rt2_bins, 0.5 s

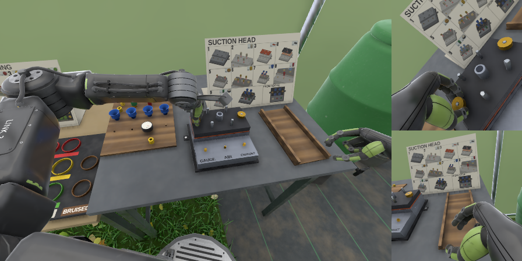R 445 -351 104, -4 72 -70, 100 8 2, 37, tips 15 21 124, 23 73 125, 7 73 125, -10 40 66, -21 39 59. L 500 83 100, -1 1 -100, -100 1 1, 18, tips 22 -31 124, 25 -64 125, 5 -63 125, -10 -43 56, -22 -42 51. Base. Head 10 49. Camera 99 12 509, 65 12 -75, 18 -98 0

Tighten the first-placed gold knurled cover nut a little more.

0 128 128 128 128 128 128 156 128 128 128 128 128 128 128 128 128 128 128 128 128 128 128 127 128 131 127 127 82 245 126 129 128 128 127 128 128 128 128 128 128 128 128 128 128 128 128 128 128 128
